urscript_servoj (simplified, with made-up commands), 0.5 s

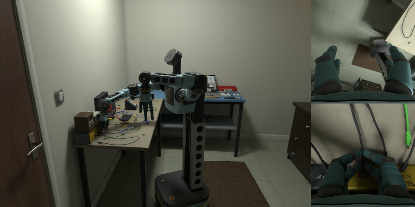R joints 80 19 -91 50 81 -78 -34, 627 -178 836, 7 -3 -100, 41 91 0, 0, tips 19 -9 129, 19 7 129, -19 10 130, -19 -10 130. L joints -6 121 22 103 124 -95 112, 409 365 1134, 0 0 -100, -1 -100 0, 112, tips 19 66 131, 19 -66 131, -19 -66 131, -19 66 131. Torso joints 671. Base. Camera 720 1536 1600, -29 -91 -31, -95 31 -1
right: servoj([1.3923, 0.3299, -1.5857, 0.8712, 1.4148, -1.3577, -0.5896])
right: rq_move(255)
right: set_thumb([0.019, -0.009, 0.129])
right: set_index([0.019, 0.007, 0.129])
right: set_middle([-0.019, 0.010, 0.130])
right: set_ring([-0.019, -0.010, 0.130])
left: servoj([-0.0988, 2.1161, 0.3782, 1.7957, 2.1598, -1.6613, 1.9511])
left: rq_move(0)
left: set_thumb([0.019, 0.066, 0.131])
left: set_index([0.019, -0.066, 0.131])
left: set_middle([-0.019, -0.066, 0.131])
left: set_ring([-0.019, 0.066, 0.131])
set_torso([0.671])
set_base([0.000, 0.000, 0.0000])

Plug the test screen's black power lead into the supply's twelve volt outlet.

right: servoj([1.3862, 0.2553, -1.5742, 0.7010, 1.4226, -1.3438, -0.6863])
right: set_thumb([0.019, 0.019, 0.110])
right: set_index([0.019, -0.033, 0.092])
right: set_middle([-0.019, -0.032, 0.094])
right: set_ring([-0.019, 0.033, 0.093])
left: servoj([-0.1287, 2.1357, 0.3892, 1.7778, 2.1684, -1.6501, 1.9455])
